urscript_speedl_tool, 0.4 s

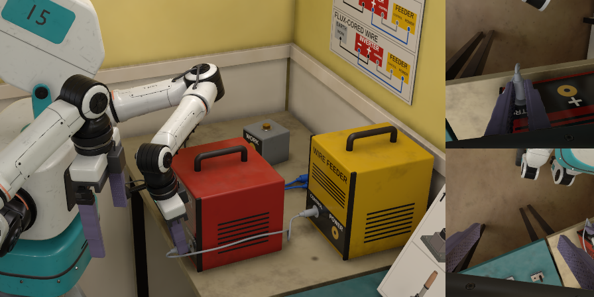R -201 737 1094, 6 99 9, 16 -10 98, 128. L -97 1005 1406, 18 97 15, -39 -7 92, 16. Base. Camera 1066, 0 47 88, 100 0 0

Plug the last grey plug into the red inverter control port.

speedl(in_tool([0.000, 0.000, 0.000, 0.00, 0.00, 0.00]), a=5) # right
rq_move(0) # right
speedl(in_tool([-0.017, 0.001, 0.006, 0.00, 0.00, 0.00]), a=5) # left
rq_move(254) # left
set_base([0.000, 0.000, 0.000])
